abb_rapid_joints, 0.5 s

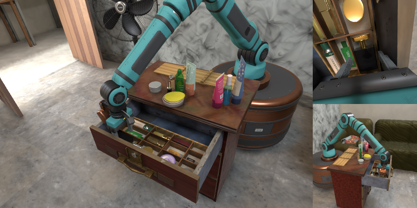R joints 4 42 85 0 52 70, 960 -63 523, 0 -1 -100, 96 28 0, 76. Camera 1217 555 1152, -47 -65 -59, -77 63 -8
MoveAbsJ [3.9,42.4,84.9,-0.4,52.2,70.1], vmax, fine, tool0;
g_MoveTo 75.8;

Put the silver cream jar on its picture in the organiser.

MoveAbsJ [4.7,40.1,86.4,1.7,53.2,71.0], vmax, fine, tool0;
